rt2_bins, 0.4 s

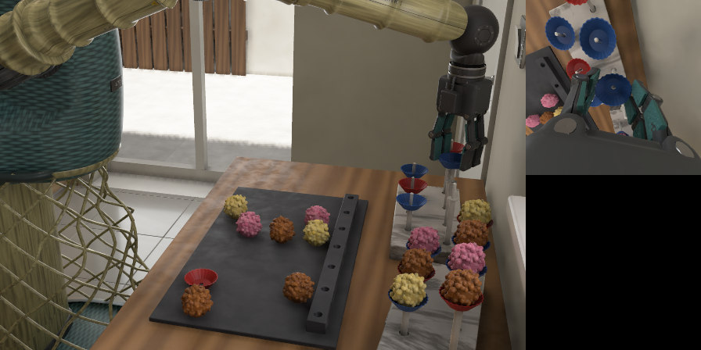R 969 -215 181, 0 1 -100, 79 -61 -1, 53. Base. Camera 841 -1386 627, -18 90 -40, 98 20 0

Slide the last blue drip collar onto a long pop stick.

0 128 128 108 128 128 128 141 128 128 128
